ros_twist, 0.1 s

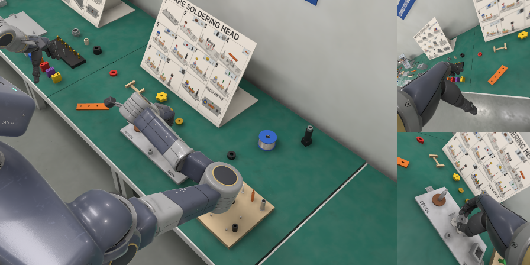R 534 29 66, 0 -1 -100, 98 18 0, 18, tips 15 29 124, 23 62 125, 6 63 125, -10 43 56, -22 42 51. L 477 397 193, 0 0 -100, -97 -26 0, 96, tips 15 12 123, 21 -106 124, 4 -106 125, -13 -107 122, -28 -104 102. Base. Camera -175 -587 1097, 56 37 -74, 54 -84 0

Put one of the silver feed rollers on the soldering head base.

right_twist: {linear: {x: 0.000, y: 0.000, z: 0.000}, angular: {x: 0.00, y: 0.00, z: 0.00}}
right_gripper: {position: 0.004}
right_thumb: {thumb_x: 0.000, thumb_y: 0.000, thumb_z: 0.000}
right_index: {index_x: 0.000, index_y: 0.000, index_z: 0.000}
right_middle: {middle_x: 0.000, middle_y: 0.000, middle_z: 0.000}
right_ring: {ring_x: 0.000, ring_y: 0.000, ring_z: 0.000}
right_little: {little_x: 0.000, little_y: 0.000, little_z: 0.000}
left_twist: {linear: {x: 0.000, y: 0.000, z: 0.000}, angular: {x: 0.00, y: 0.00, z: 0.00}}
left_gripper: {position: 0.096}
left_thumb: {thumb_x: 0.000, thumb_y: 0.000, thumb_z: 0.000}
left_index: {index_x: 0.000, index_y: 0.000, index_z: 0.000}
left_middle: {middle_x: 0.000, middle_y: 0.000, middle_z: 0.000}
left_ring: {ring_x: 0.000, ring_y: 0.000, ring_z: 0.000}
left_little: {little_x: 0.000, little_y: 0.000, little_z: 0.000}
cmd_vel: {linear: {x: 0.000, y: 0.000}, angular: {z: 0.00}}
